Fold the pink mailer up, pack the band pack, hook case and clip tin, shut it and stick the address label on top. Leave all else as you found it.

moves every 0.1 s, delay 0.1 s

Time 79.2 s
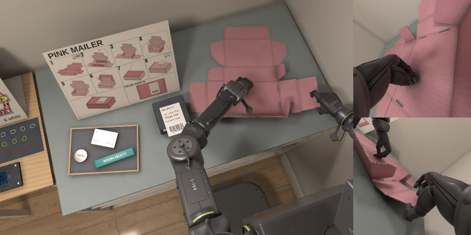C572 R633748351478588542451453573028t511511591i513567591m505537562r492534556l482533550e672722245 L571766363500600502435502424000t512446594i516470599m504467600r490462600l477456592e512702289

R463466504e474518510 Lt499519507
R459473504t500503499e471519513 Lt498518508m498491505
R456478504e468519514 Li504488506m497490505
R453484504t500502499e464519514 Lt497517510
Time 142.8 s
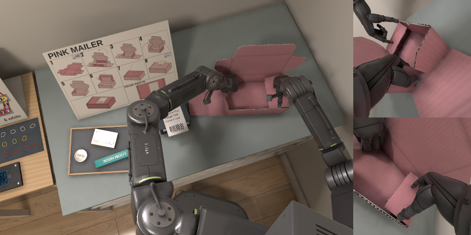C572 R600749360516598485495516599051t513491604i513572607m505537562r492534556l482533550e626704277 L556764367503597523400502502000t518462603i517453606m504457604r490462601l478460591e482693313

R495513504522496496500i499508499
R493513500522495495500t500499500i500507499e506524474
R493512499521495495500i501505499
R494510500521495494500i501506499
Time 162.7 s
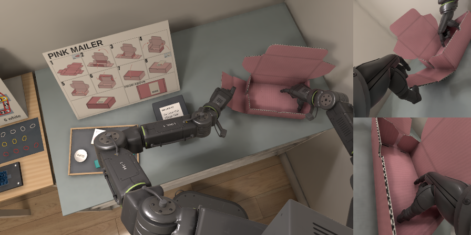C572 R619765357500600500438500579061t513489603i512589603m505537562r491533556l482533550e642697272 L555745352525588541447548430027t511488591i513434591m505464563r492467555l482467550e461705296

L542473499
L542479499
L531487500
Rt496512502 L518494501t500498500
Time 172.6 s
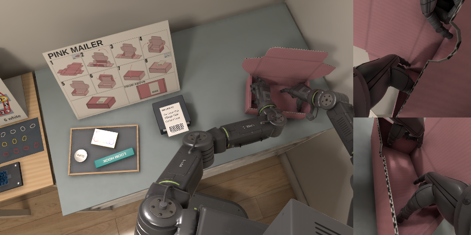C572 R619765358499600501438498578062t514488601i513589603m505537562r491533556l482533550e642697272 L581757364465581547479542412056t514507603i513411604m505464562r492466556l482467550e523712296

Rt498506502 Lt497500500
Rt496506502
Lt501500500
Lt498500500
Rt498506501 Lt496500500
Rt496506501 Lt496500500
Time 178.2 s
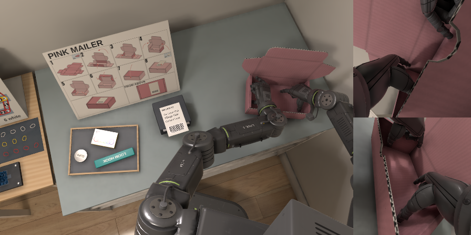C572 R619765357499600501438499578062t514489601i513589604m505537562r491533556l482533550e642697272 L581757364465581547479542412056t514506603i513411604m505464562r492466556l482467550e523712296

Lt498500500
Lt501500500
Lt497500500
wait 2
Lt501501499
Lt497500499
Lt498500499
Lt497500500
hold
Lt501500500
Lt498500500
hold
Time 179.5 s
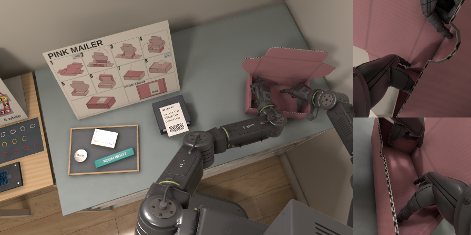C572 R619765357499600501438499578062t514489601i513589604m505537562r491533556l482533550e642697272 L581757364465581547479542412056t513506603i513411604m505464562r492466556l482467550e523712296

Lt497500500
hold
Lt501501499
Lt497500499
Lt499500500
Ri503486503 Lt500501500
Lt498500500
hold
Lt501500500
Ri503486504 Lt497500500
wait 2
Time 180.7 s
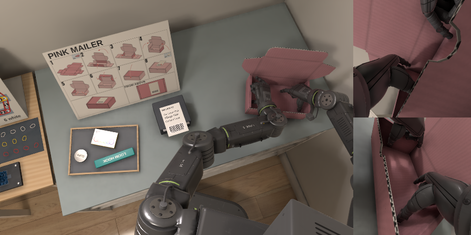C572 R619765357499600501438499578062t514489601i513589604m505537562r491533556l482533550e642697272 L581757364465581547479542412056t514506603i513411604m505464562r492466556l482467550e523712296

L503500501t498500499
R501514496 L505499501t501500499
R499505496e503498499 L505494501499501499500t498500500e499496505
R497493496499500499500t496505501 L503490501498502496500t499502501e491497508
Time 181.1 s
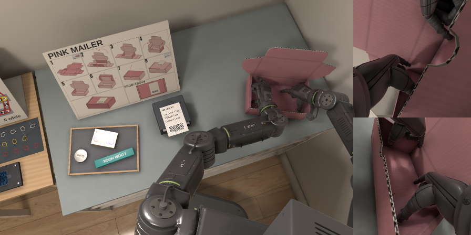C572 R619765357499600500438499578061t514489602i513589604m505537562r491533556l482533550e643696272 L582756364465581547479542412056t513506603i513411604m505464562r492466556l482467550e523711296

R495476496498505501500t498504501 L500485500496503492500t499504501
R493460495496512502500t500502501 L497480499495505488500
R493451494495518504500t500498501i499502499 L495477497494506486500t499502500
R495452493495521505500t500497501i498510498 L494477497494506485500t501501500
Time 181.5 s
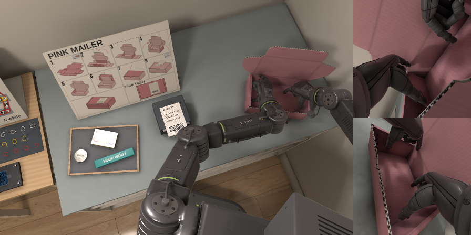C572 R618755356497600497447501585051t512493603i516576607m505537562r491533556l482533550e650690269 L582751364477587544480540411060t512510603i513411604m505464562r492466556l482467550e515712300

R502461495494522505500t500497500i497512497 L495479498494506484500
R510469496494522505500t500498500 L496480499493506484500t501500500
R519476497494522505500t501499500 L496482499492505485500e475495509
R524480497494522506500 L494484499491504486500e478494509
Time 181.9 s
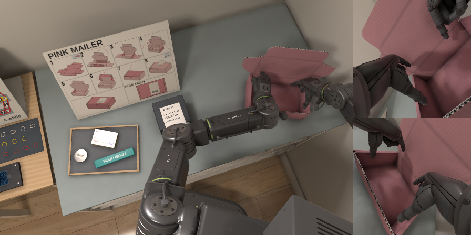C572 R620743355490599492471505596060t512489603i513588604m505537562r491533556l482533550e655684267 L582744364497593538480536409060t513510603i513411604m505464562r492466556l482467550e506712301

R527483497494522506500i500501500 L492489497489501488500e482495506
R529484497494522505500 L491495496487499489500
R529484498494522505500 L491499496485497491500
R530484498494522505500 L491500496485497491500
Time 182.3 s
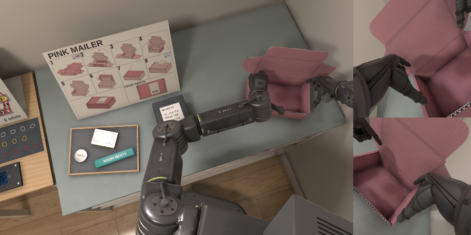C572 R630737354481597488497511599061t513489603i513589604m505537562r491533556l482533550e659680264 L580741362510597524485525404060t513510603i513411604m505464562r492466556l482467550e500711303

R529484498494522505500e506487496 L490500496484497492500
R529484499495521504500e504489500 L490501496485497492500
R530486509495519504500e496491509 L490506496485497492500
R529489521496515503500 L491512496486497492500
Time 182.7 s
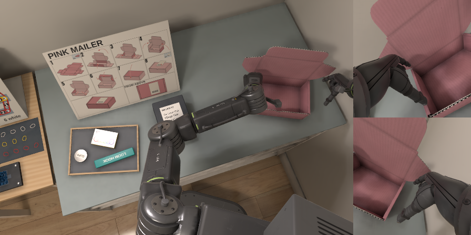C572 R640732355472595488521518596061t513489603i513589604m505537562r491533556l482533550e660676263 L577742360519598507490509401060t513510603i513411604m505464562r492466556l482467550e497712302

R517493527497510502500 L493519498
R503496527 L495522499495499497500
R490498519 L497521500
R483499508502500499500 L498517498
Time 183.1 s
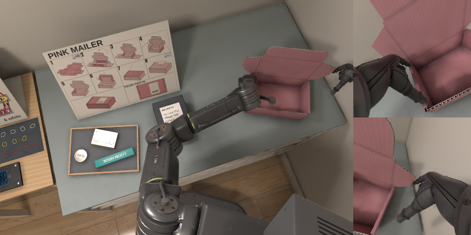C572 R644730364468594488529522593061t513489603i513589604m505537562r491533556l482533550e653676272 L576748360524597499492501400061t513511603i513411604m505464562r492466556l482467550e496713301

R484502487505500497500 L499513498
R487506469509500496500
R488509461513500495500 Li499501500
R483510464517500495500 L500512498t497497501
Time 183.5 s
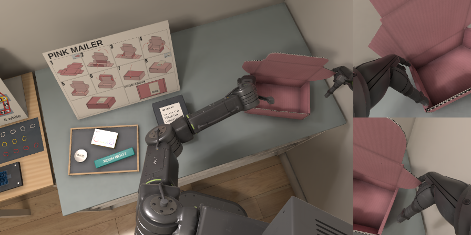C572 R639731357473596497530511595061t513489603i513590604m505537562r491533556l482533550e661677263 L576749360525597498492500400063t514513603i514410603m505464562r492466556l482467550e496713301

R473510473519499493500 Lt497496501
R464508482520499490500 Li499501500
R458506495519499488500i501498501e498518494
R457505507519500486500e489522507 Lt499495502i500502501
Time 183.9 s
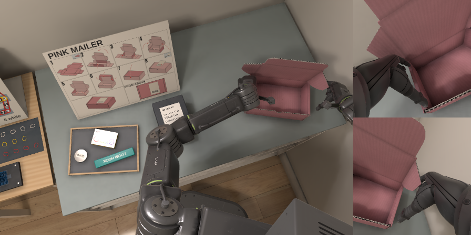C572 R630734350483597519530486594061t513489603i512590603m505536562r491533556l482533550e665682253 L576749360525597498492500400063t513513602i513410603m505464562r492466556l482467550e497713301

R460505518518501486500i501498501
R464506526516502487500 Lt498494502i499503501
R471506530510502489500 Lt498494502i500504501
R478506531504501492500i504498501 Lt499493502i501505501
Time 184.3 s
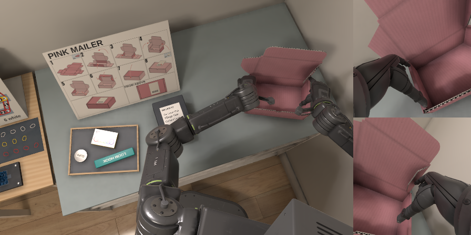C572 R619736357498593538528465589060t513489603i511588604m505537562r491533556l482533550e658690260 L576749360525597499492501400063t512513602i512410603m505464562r492466556l482467550e497714301

R486506528501501495500 Li501506502
R493505521i503502500 Lt498492502i501508502
R499501500i502503499 Li500509503
R505498479500499502500i502504499e515496483 Lt496490503i500510503
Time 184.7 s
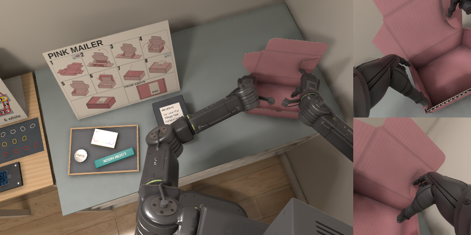C572 R615737364502592538528463588059t513489603i513586605m505537562r491533556l482533550e652692266 L576749360525597499492501400063t515514602i513411603m505464562r492466556l482467550e497714301

R515495465497498506500e527488472 Lt495490503i500512503
R524494464492497510500i501504498 Lt495489503i500513503
R528495474489497511500i500503499 Lt494489503i500514503
R526496484489498510500 Lt494488503
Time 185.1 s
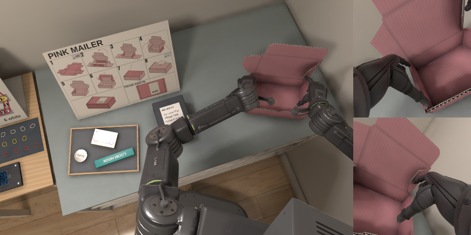C572 R622735352493594532528471591061t513489603i515589603m505537562r491533556l482533550e661687256 L576749360525597499493501400063t515513602i513411604m505464562r492466556l482467550e497714300

R523496492489499509500i499501500 Lt493488503
R520496495490499508500i498498501 Lt493487503
R514497497
R507498499496500503500 Lt492486503
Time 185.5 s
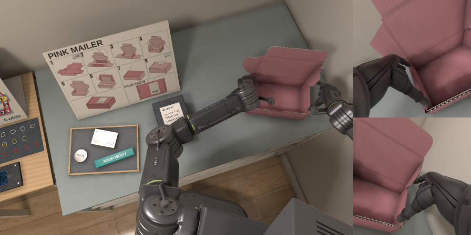C572 R629734350484596521529484594061t513489603i513589604m505537562r491533556l482533550e665682253 L576749360525597499493501400063t514513602i513411604m505464562r492466556l482467550e497714300

hold
R500500501499500500500 Lt493485503
hold
Lt493484503
